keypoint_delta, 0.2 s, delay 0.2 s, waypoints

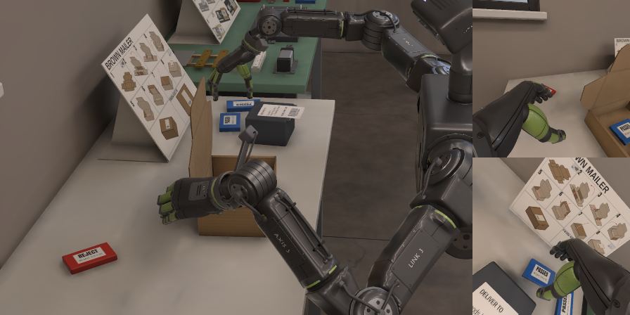R -40 826 1996, 1 100 0, -100 1 2, 77, tips 15 1 125, 21 93 126, 4 93 125, -13 93 122, -27 95 107. L -106 761 1294, -5 77 63, 99 14 -10, 77, tips 15 -1 124, 21 -93 125, 4 -93 125, -13 -94 122, -27 -95 107. Base. Camera 1724, -2 45 89, 100 4 0

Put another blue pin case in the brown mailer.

R495535520503501502494501501t500500500i500500500m500500500r500500500l500500500 L500500500504501500495500500t500500500i500500500m500499499r500500500l500500500 B500500500
